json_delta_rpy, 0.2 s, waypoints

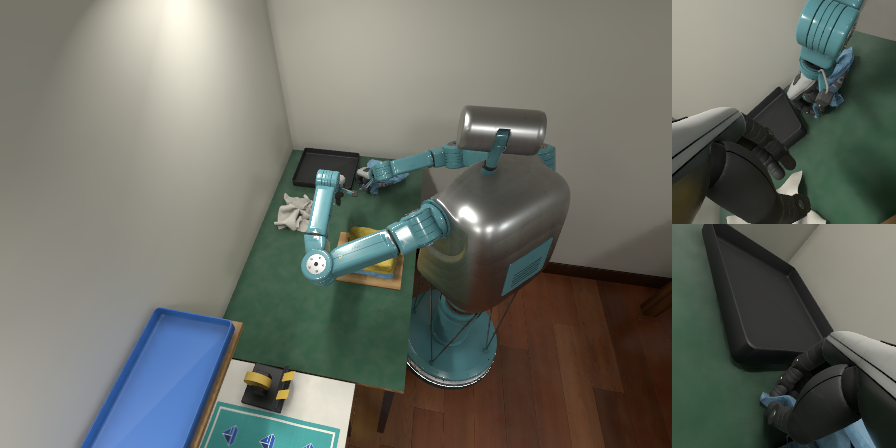R 581 89 15, 8 -1 -100, 100 -4 8, 2, tips 16 42 121, 21 57 123, 4 61 124. L 455 284 177, 0 0 -100, -78 63 0, 28, tips 15 -26 124, 21 -68 125, 4 -68 125. Base. Camera -353 736 1195, 55 -29 -78, -52 -85 -5

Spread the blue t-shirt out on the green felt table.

{"right": {"position": {"x": 0.0, "y": 0.0, "z": -1.0}, "rotation": {"roll": 0.0, "pitch": -0.1, "yaw": 0.0}, "grip": 0.00, "thumb": {"thumb_x": 0.9, "thumb_y": 6.7, "thumb_z": -2.5}, "index": {"index_x": -0.3, "index_y": -5.3, "index_z": -1.7}, "middle": {"middle_x": 0.1, "middle_y": -3.8, "middle_z": -1.4}}, "left": {"position": {"x": 0.1, "y": 0.1, "z": 0.0}, "thumb": {"thumb_x": -0.1, "thumb_y": -0.1, "thumb_z": 0.0}, "index": {"index_x": 0.0, "index_y": -0.5, "index_z": 0.2}, "middle": {"middle_x": 0.0, "middle_y": 0.1, "middle_z": 0.0}}, "base": {"forward": -0.1, "left": -0.1, "turn_left": 0.0}}
